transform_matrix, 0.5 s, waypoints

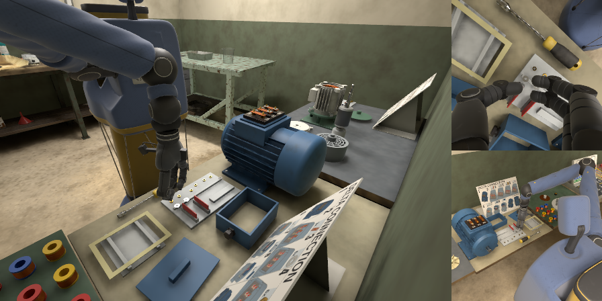R 655 -192 76, 0 -2 -100, -65 76 -1, 14, tips 0 -19 158, 15 18 160, -15 17 160. Camera 1155 -418 534, -65 57 -51, 65 76 2
matrix: -0.759 -0.652 -0.001 0.655 -0.651 0.758 -0.020 -0.192 0.014 -0.015 -1.000 0.076; gripper: 0.014; thumb: 0.000 -0.019 0.158; index: 0.015 0.018 0.160; middle: -0.015 0.017 0.160

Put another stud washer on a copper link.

matrix: -0.748 -0.664 0.006 0.655 -0.664 0.747 -0.026 -0.195 0.012 -0.023 -1.000 0.036; middle: -0.015 0.017 0.159
